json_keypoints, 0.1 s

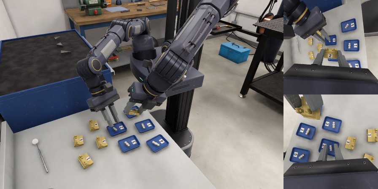R 443 377 50, -18 44 -88, 92 38 0, 20. L 382 439 135, 34 -39 -86, -91 10 -40, 40. Camera 566 900 565, -34 -73 -59, -91 42 0
{"right": {"points": [464.7, 324.5, 155.9, 424.6, 369.1, 50.1, 461.5, 384.3, 50.0]}, "left": {"points": [341.1, 485.6, 237.5, 354.4, 442.0, 122.5, 409.1, 436.0, 146.9]}}

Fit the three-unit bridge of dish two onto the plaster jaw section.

{"right": {"points": [464.2, 323.8, 137.1, 424.1, 368.5, 31.3, 461.0, 383.7, 31.2]}, "left": {"points": [341.1, 485.7, 237.4, 372.5, 440.2, 130.4, 391.3, 438.1, 138.8]}}
